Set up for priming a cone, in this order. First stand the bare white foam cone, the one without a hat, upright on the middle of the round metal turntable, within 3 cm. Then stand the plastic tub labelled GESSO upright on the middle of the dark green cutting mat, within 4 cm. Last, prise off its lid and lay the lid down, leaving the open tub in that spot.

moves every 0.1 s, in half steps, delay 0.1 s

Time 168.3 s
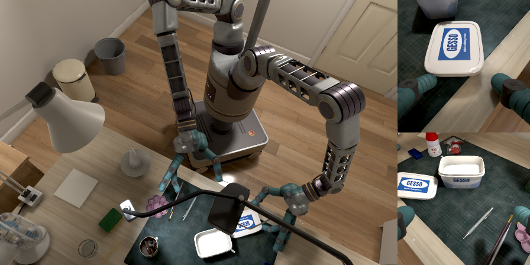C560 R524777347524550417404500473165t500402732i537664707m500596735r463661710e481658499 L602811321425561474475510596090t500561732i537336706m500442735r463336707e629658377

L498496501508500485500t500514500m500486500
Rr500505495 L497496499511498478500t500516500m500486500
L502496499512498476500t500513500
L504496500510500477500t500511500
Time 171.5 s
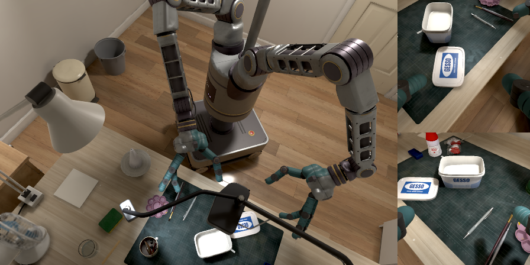C560 R524777347524550417404500473165t500402732i537664707m500596735r463661710e481658499 L610772331424562481475500597126t500579732i537336706m500425735r463336707e623632395

hold
hold
hold
hold
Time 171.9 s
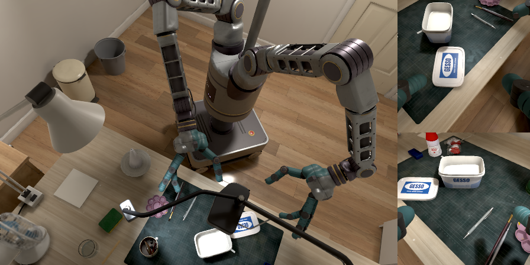C560 R524777347524550417404500473165t500402732i537664707m500596735r463661710e481658499 L610772331424562481475500597126t500579732i537336706m500425735r463336707e623632395

done
